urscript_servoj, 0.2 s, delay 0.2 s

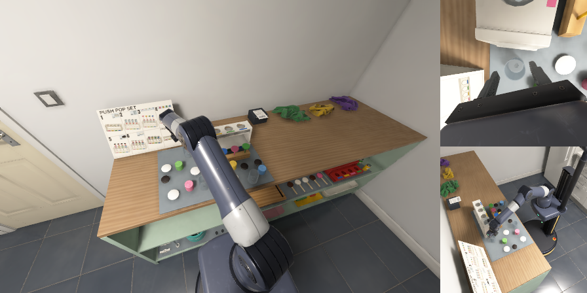R joints -18 67 39 -16 73 89, 693 142 104, 11 -24 -97, -92 -40 0, 67. Torso joints 576. Base. Head -17 46. Camera 19 131 743, 67 -20 -72, -28 -96 0
servoj([-0.3092, 1.1675, 0.6810, -0.2745, 1.2724, 1.5525])
rq_move(99)
set_torso([0.576])
set_base([0.000, 0.000, 0.0000])
set_head([-0.2889, 0.7969])

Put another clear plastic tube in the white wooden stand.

servoj([-0.3075, 1.2088, 0.6970, -0.2799, 1.2165, 1.5675])
set_base([0.000, 0.000, 0.0001])
